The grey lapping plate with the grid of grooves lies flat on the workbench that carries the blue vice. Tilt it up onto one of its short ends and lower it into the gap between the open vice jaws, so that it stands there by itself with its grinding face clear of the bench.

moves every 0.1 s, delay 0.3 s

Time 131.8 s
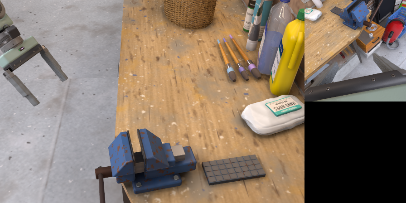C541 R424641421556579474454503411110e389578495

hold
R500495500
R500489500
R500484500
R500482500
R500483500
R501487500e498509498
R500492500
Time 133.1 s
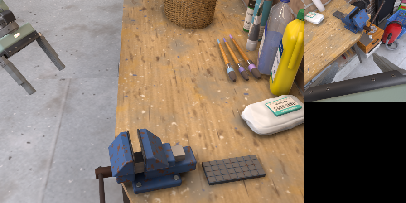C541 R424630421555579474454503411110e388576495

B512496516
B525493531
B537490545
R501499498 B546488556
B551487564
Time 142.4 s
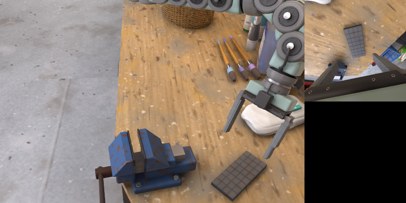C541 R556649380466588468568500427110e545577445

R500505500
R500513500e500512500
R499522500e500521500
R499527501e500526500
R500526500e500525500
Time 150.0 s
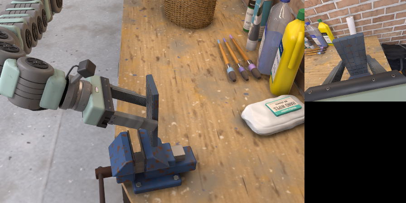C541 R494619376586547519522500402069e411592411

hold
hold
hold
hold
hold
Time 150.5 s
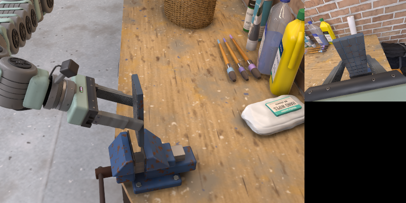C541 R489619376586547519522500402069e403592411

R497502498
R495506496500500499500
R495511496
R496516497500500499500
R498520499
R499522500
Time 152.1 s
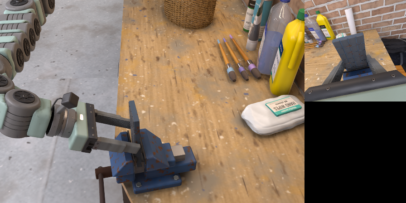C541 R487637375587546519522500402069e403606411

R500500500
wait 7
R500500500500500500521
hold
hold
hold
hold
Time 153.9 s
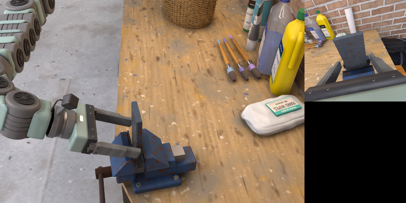C541 R487637375587546519522500402090e403606411

R491470499
R490465500
R489463502
R488462507
R486466514e481487505
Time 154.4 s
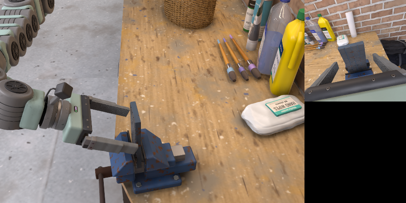C541 R484628374587546519522500402110e401600411

R487474518
R488479518
R492485517
R493489513
R497495507
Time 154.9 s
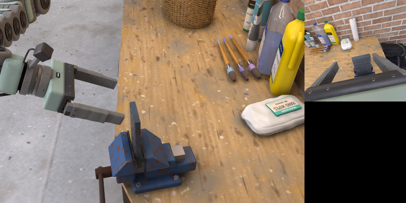C541 R478610379586547519521500402110e393592413

hold
hold
hold
hold
hold
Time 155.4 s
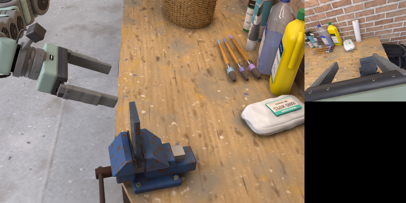C541 R475605384587546519522500402110e389594415

hold
hold
hold
hold
hold
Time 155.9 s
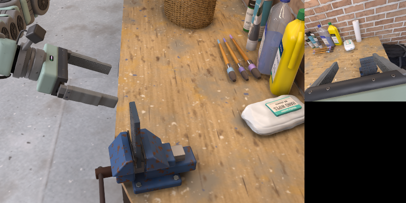C541 R475605384587546519522500402110e389594415

hold
hold
hold
hold
hold
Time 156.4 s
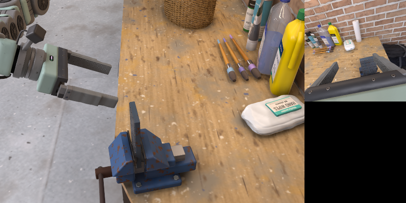C541 R475605384587546519522500402110e389594415

done
